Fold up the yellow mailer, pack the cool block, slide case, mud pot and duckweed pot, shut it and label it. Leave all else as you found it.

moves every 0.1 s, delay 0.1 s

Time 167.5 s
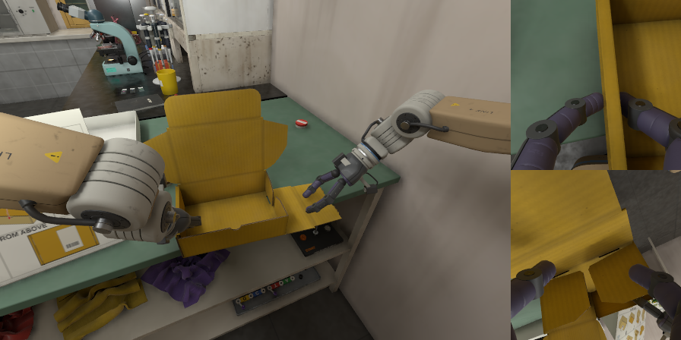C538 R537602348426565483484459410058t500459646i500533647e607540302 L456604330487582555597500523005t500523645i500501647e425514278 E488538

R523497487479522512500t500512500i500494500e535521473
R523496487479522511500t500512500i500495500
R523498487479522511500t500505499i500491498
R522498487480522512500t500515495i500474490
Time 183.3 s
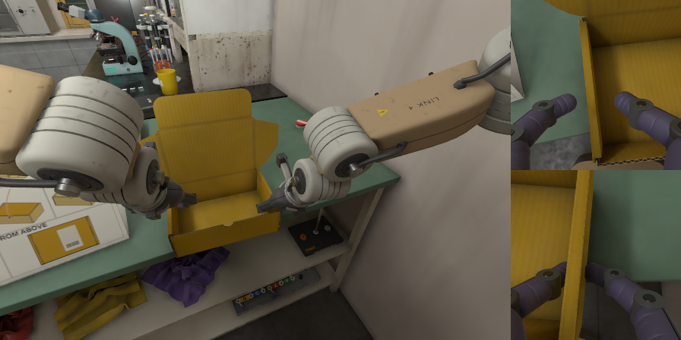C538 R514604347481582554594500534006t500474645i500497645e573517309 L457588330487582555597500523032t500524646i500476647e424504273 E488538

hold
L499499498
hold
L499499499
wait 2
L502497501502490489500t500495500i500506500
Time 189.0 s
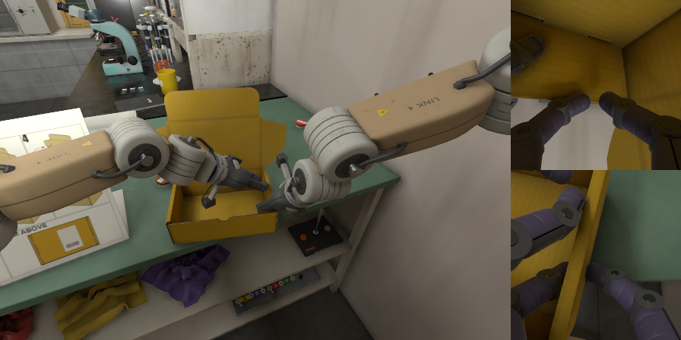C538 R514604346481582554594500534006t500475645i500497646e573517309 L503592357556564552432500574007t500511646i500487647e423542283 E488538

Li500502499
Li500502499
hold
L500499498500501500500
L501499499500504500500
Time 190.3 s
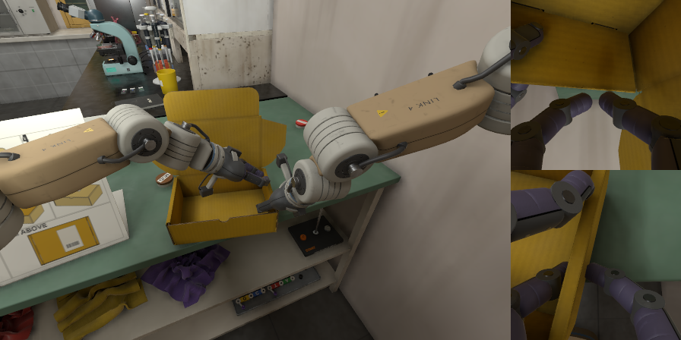C538 R514604346481582554594500534006t500475645i500497646e573517309 L505591358564564543445500583005t500511646i500489647e426541283 E488538

L499502498
L499506499
L499507499
L500506498
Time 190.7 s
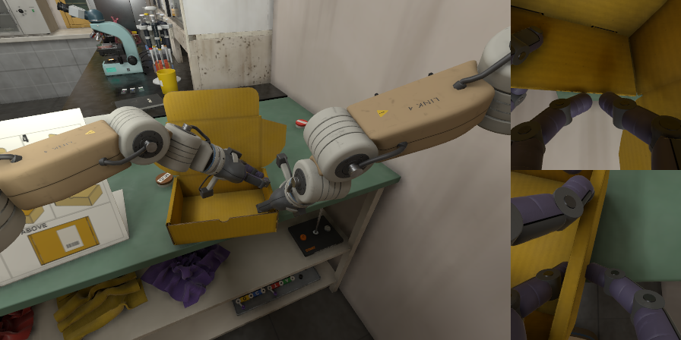C538 R514604346481582554594500534006t500475645i500497646e573517309 L505592358564564543445500583005t500511646i500489647e426542283 E488538

L500506498
L500507498
L500507498i500496502
L500506498
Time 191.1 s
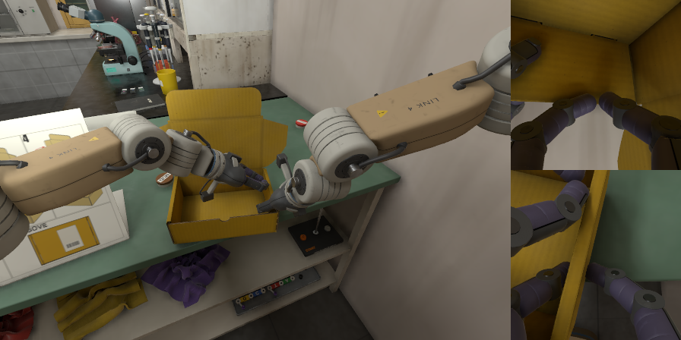C538 R514604347481582554594500534006t500475645i500497646e573517309 L504596358564564543444500583002t500511646i500493645e427544283 E488538

Li500496502
Li500495502
hold
Li500495502
hold
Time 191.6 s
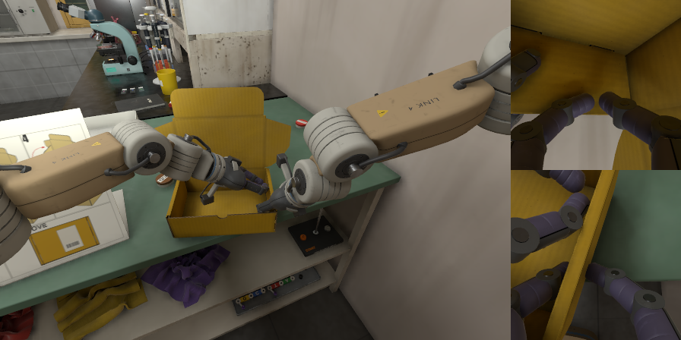C538 R514604346481582554594500534006t500475645i500497646e573517309 L504597358564564543444500583003t500511646i500491646e426545283 E488538

L501501498i500495502
Rt500506498i500493496 L501503498i500495502
Rt500508498i500490495 Li500494502
Rt500509497i500488493
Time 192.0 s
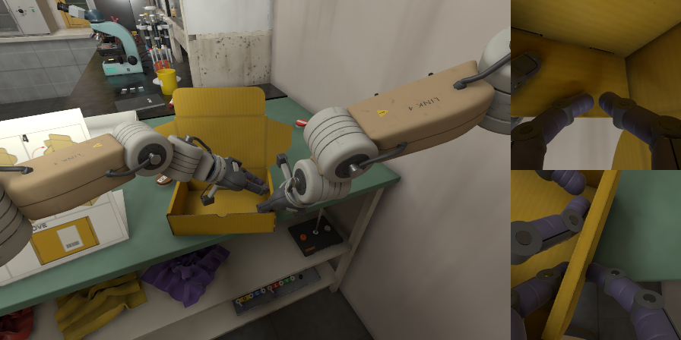C538 R514604346481582554594500534006t500475645i500498646e573517309 L505598358564564543445500583004t500511646i500490647e427546283 E488538

Rt500511496i500486492
Rt500512496i500484491
Ri500483490 L500497499
Rt500512496 L500491499
L500484498i500495501
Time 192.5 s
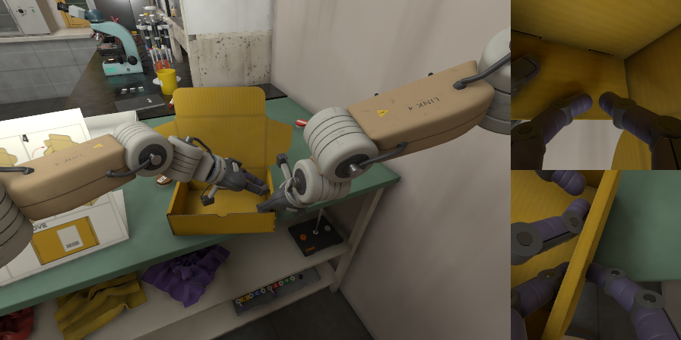C538 R514604346481582554594500534005t500476645i500497645e573517309 L504598358564564543444500583005t500511646i500489647e427545283 E488538

L500481498
L500481498
R500499498500500500500 L500488498i500499500
Rt500508498i500490495 Li500503499
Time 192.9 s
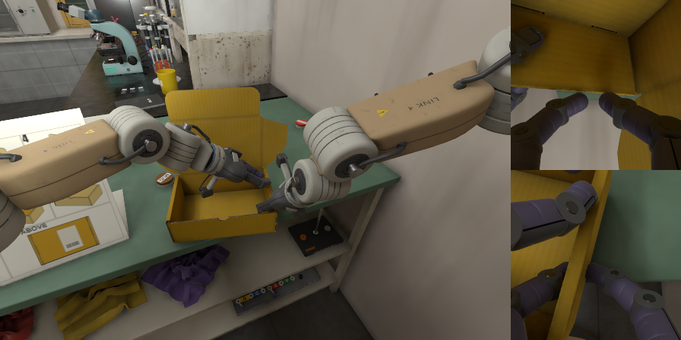C538 R514604346481582554594500534004t500476645i500497645e573517309 L505591358564564543444500583009t500511646i500485648e426541283 E488538

Rt500503499i500495498 L499498499i500504499
R500498499
hold
hold
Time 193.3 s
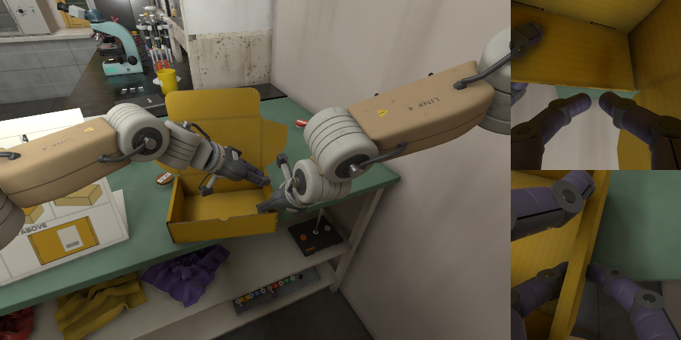C538 R514604346481582554594500534006t500475645i500498646e573517309 L505590358564564543445500583005t500511646i500489647e426541283 E488538

L499498498
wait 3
L502499498500501500500
L504499499
L503499499500501500500
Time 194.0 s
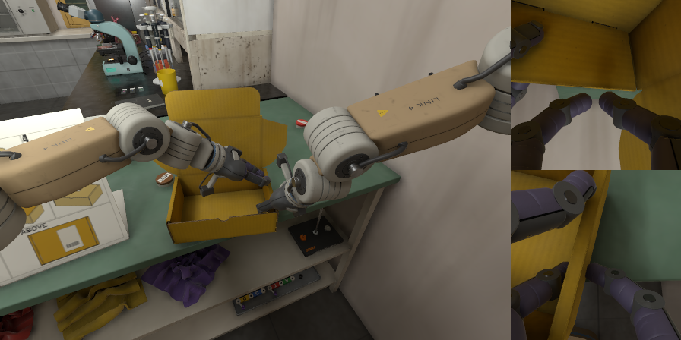C538 R514604346481582554594500533006t500475645i500498646e573517309 L506590358564564542445500584005t500511646i500489647e428541283 E488538

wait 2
L499498498
L499499498
L499502498
L499506498
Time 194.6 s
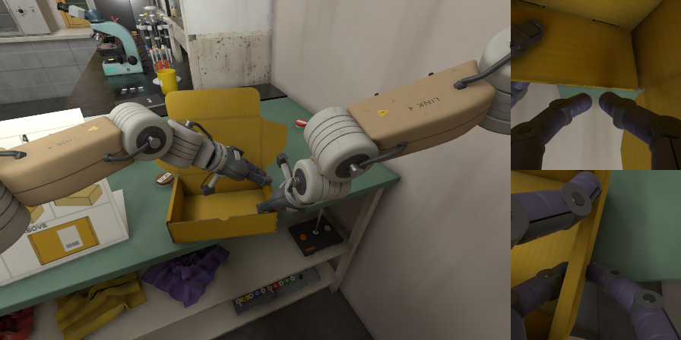C538 R514604346481582554594500534006t500475645i500497646e573517309 L506591358564564542446500584005t500511646i500489647e428541283 E488538

L499507498
L499506498
L499508499
L498511499
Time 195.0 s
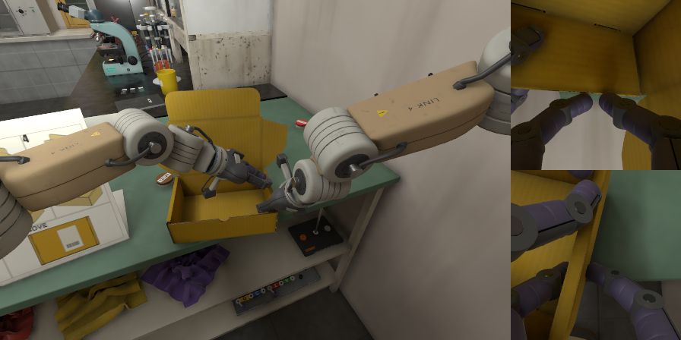C538 R514604347481582554594500533006t500475645i500498646e573517309 L506592358565564542446500584004t500511646i500490646e428543284 E488538

L498513499
L497515499i500499502
L497515500
Li500498504
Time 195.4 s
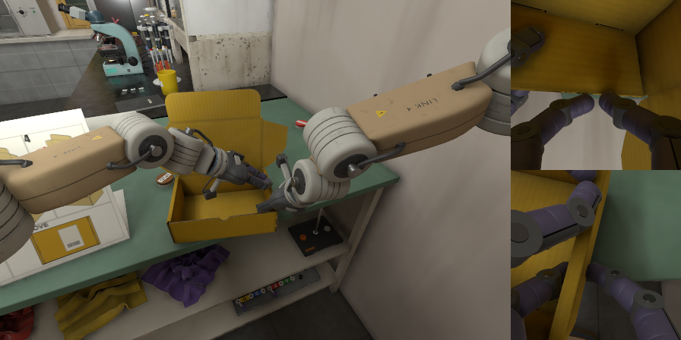C538 R514604347481582554594500533006t500475645i500498646e573518310 L507593359566562542446500584003t500511646i500491644e428544284 E488538

Li500497504
hold
Li500496505
L497513500t500507500i500489505
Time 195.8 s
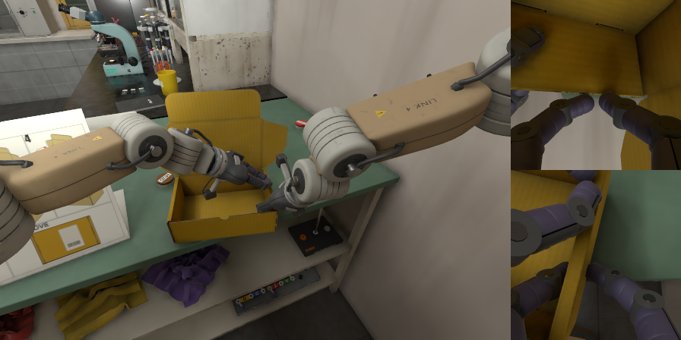C538 R514604347481582554594500533006t500475645i500498646e573518310 L506593359566562542446501584003t500511646i500491644e428544285 E488538

L497505500t500519500i500474504
L497495499t500528500i500457502
L494487493t500531500i500445498e491487498
R500498499t500506499i500492496 L487481488i500461496
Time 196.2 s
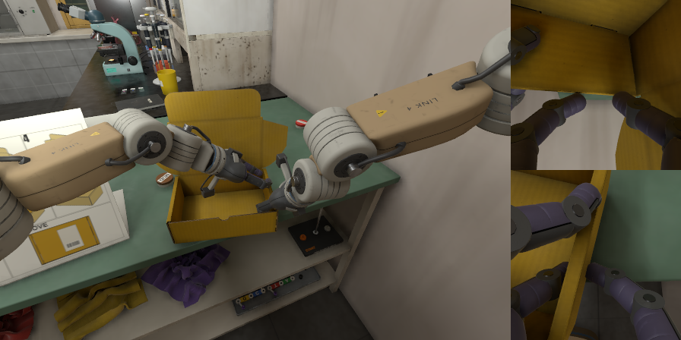C538 R514604347481582554594500534006t500475645i500498646e573517309 L505591358565564541446501584051t500533647i500465649e426540283 E488538

R502498504500498500500t500505499i500494497 L476484483i500492497
R504498511500496500500 L468488481i500509500
R505498515500494500500 L465491480i500512501
R505498516500494500500 L465492479
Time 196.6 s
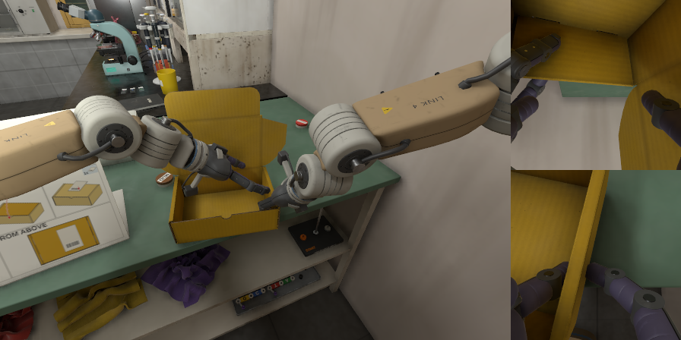C538 R515604349479582553593500536006t500475645i500498646e576518309 L496586353564564542445500584087t500548646i500444646e414538281 E488538

R505498515500495500500 L465492476498496501500
R505499514501495500500 L465490472497491502500
R506498514501495501500 L465490470497490502500
R506498515500494501500 L465490470497489502500
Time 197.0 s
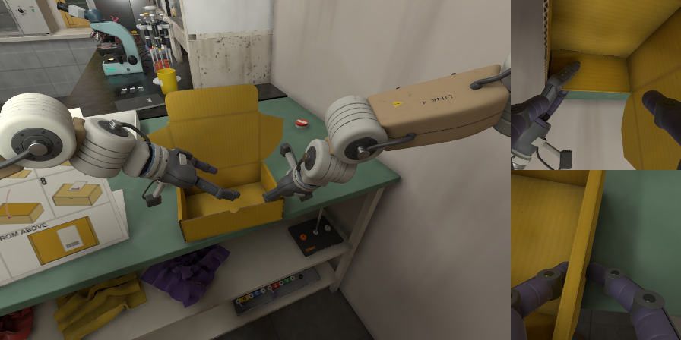C538 R518604357475582551589500545006t500475645i500498646e583520309 L479582341559566547438500578081t500549646i500451646e393536272 E488538

R505499515500495500500 L466490471497489502500
R505499515500495500500 L465490471497489502500e475487478
R506498515500495500500 L464490471496490503500
R506498514500495500500 L465490470496489503500
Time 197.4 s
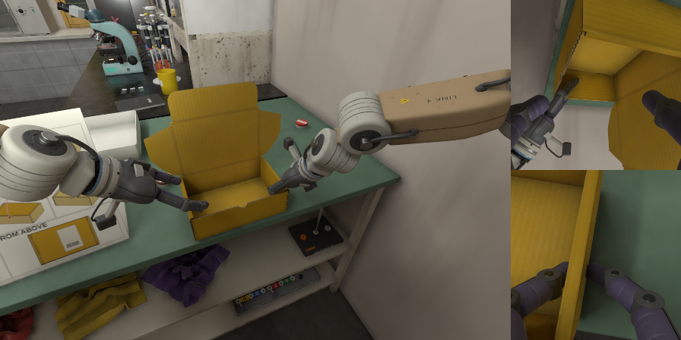C538 R519604364471582549586500551006t500475645i500498646e585522309 L465579330550568553427501568081t500549646i500451646e384533265 E488538

R503499508 L465490470496489502500
R501498502501499501500 L465489471497489502500
R500498499 L466490472497489503500
L466490472496489503500
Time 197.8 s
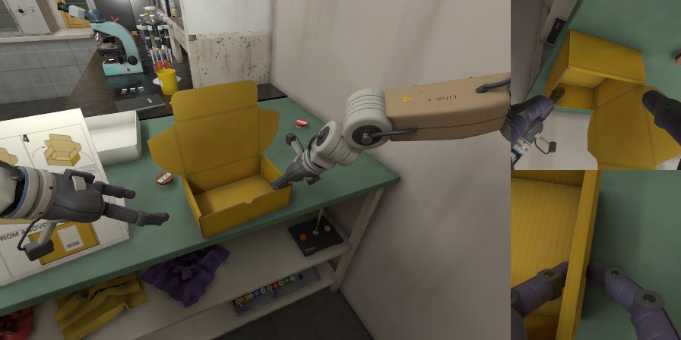C538 R521604368468582548583500555006t500475645i500498646e587523309 L450575318539572557416501555081t500549646i500451646e375528253 E488538

L465490471496489503500
L468491473497490503500e488487472
L480494483498493502500e494489482
hold
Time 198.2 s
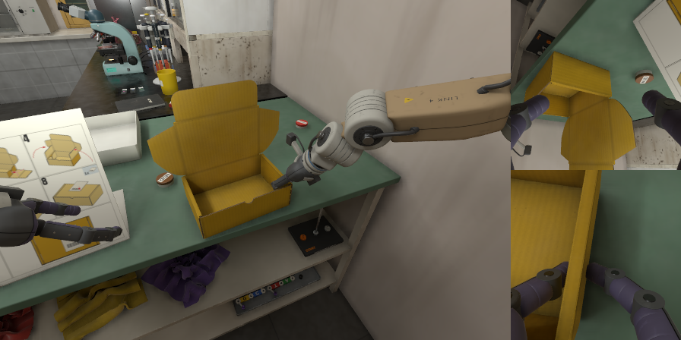C538 R521604368468582548583500555006t500475645i500498646e587523309 L433571305526575560408499540081t500549646i500451646e369522240 E488538

hold
L501499499499500500500
hold
hold
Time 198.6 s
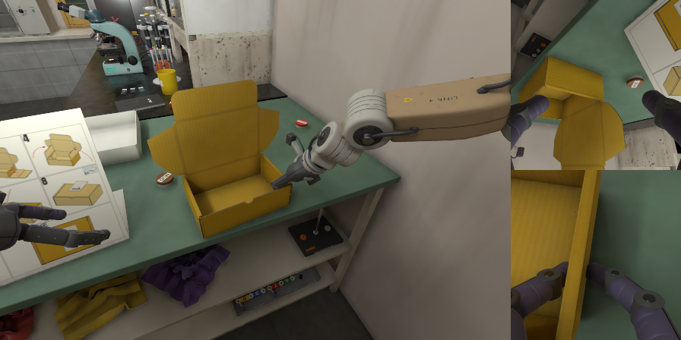C538 R521604368468582548584500555006t500475645i500498646e587523309 L433571305525576560408500539081t500549646i500451646e369522240 E488538

R501498499500502500500
R501499498500504500500
R501499498500505500500
R501498498500506500500
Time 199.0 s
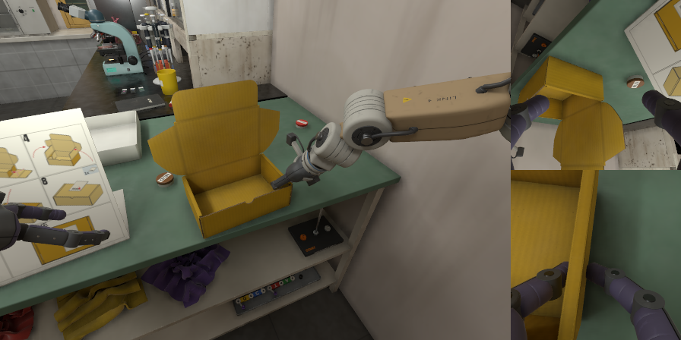C538 R521604368470582549586500552006t500475645i500498646e586523309 L433571305525576560408500539081t500549646i500451646e369522240 E488538

R502498498500506500500
R501498498500505500500
R501499498
R501499498500501500500
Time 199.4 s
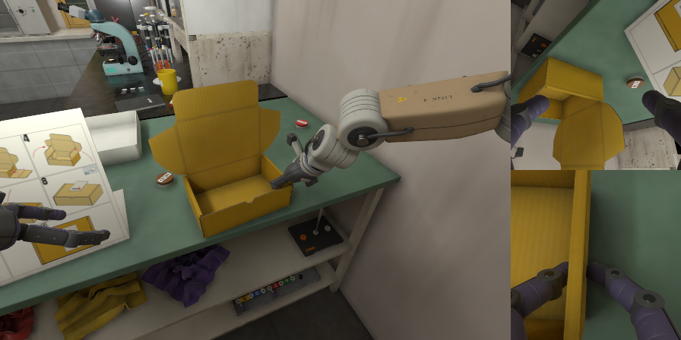C538 R522604367474582551589500545006t500475645i500498646e585522309 L433571305525576559408500539081t500549646i500451646e369522240 E488538

hold
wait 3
R501498500
R502498500
Re497498500
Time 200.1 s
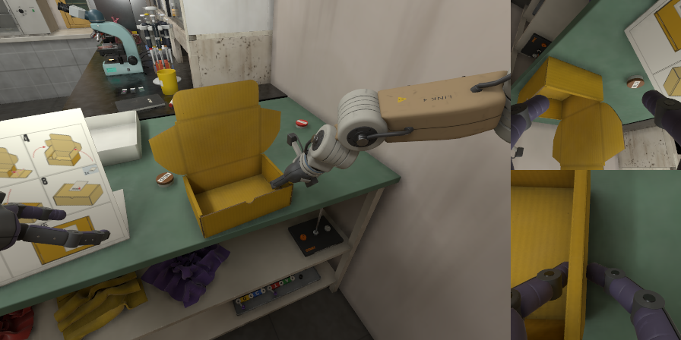C538 R522604367474582551589500545006t500475645i500498646e585522309 L433571305525576559408500539081t500549646i500451646e369522240 E488538

R501499499 L501498499
hold
hold
R502499495
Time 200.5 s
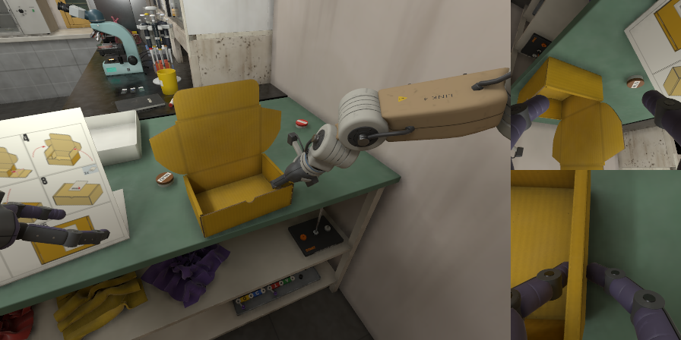C538 R522604367474582551589500545006t500475645i500498646e584521309 L433570305525576559408500539081t500549646i500451646e369522240 E488538

R504499492
R505498491
R505498492
hold
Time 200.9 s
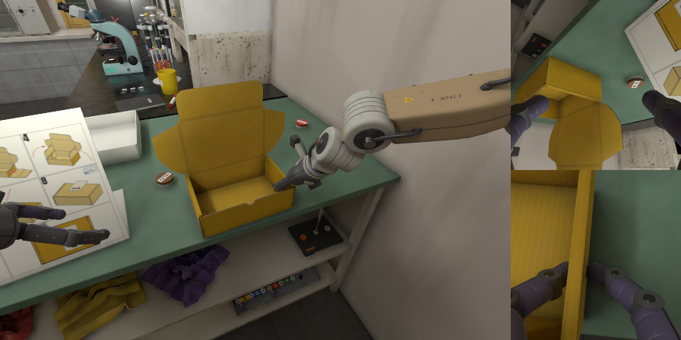C538 R524604364474582551590500545006t500475645i500498646e587521308 L433570305525576559408500539081t500549646i500451646e369522240 E488538

R501499498
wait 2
Rt500503499i500495497
Rt500501500i500498499
Rt500499500i500501500
Rt500497500i500503500
